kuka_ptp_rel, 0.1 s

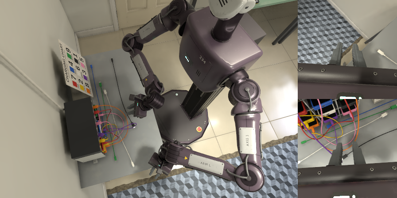R joints 47 19 -86 109 35 -113 74, 455 -23 203, 52 -31 -80, -51 -86 -1, 21. L joints 74 63 -106 111 -49 -52 156, 492 318 119, 51 28 -81, 48 -88 0, 21. Torso joints 812. Base. Camera 566 312 1255, -21 -30 -93, -88 48 4

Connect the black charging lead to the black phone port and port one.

R: PTP_REL {A1 -2.75, A2 3.32, A3 2.30, A4 2.30, A5 -3.46, A6 -0.59, A7 4.96}
L: PTP_REL {A1 -0.04, A2 -0.02, A3 -0.06, A4 -0.04, A5 0.15, A6 -0.03, A7 -0.07}
